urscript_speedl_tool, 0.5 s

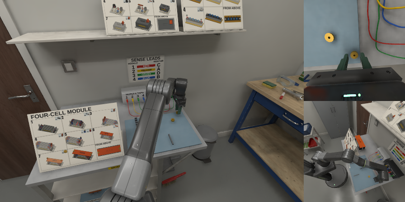R 193 673 812, 0 100 0, -23 0 97, 37. Base. Camera 711, 0 58 81, 100 0 0

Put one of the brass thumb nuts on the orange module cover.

speedl(in_tool([-0.002, 0.001, 0.024, 0.00, 0.00, 0.02]), a=5)
rq_move(254)
set_base([0.000, 0.000, 0.000])
